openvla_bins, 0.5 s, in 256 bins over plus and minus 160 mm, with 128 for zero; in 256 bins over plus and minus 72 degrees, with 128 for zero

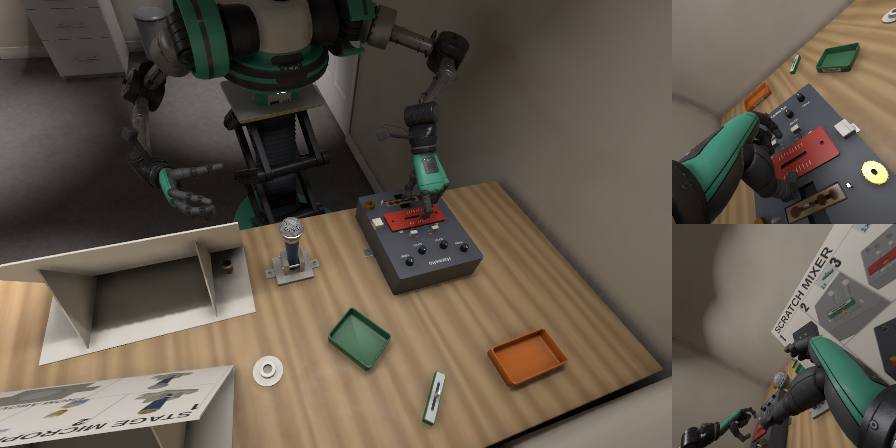R -263 -84 747, 100 -7 -5, 2 76 -65, 96, tips 15 -12 123, 21 106 124, 4 106 125, -13 107 122, -28 104 102. L 200 -43 880, -8 67 74, -32 -72 61, 38, tips 16 -11 115, 15 -83 116, 6 -45 69, -10 -41 61, -22 -40 55. Base. Camera 744, 8 -65 -76

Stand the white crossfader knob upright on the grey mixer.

128 128 128 128 128 128 255 128 128 128 128 128 128 128 128 128 128 128 128 128 128 128 127 127 127 128 128 128 111 128 130 130 127 125 131 128 129 131 128 127 131 128 128 130 128 128 128
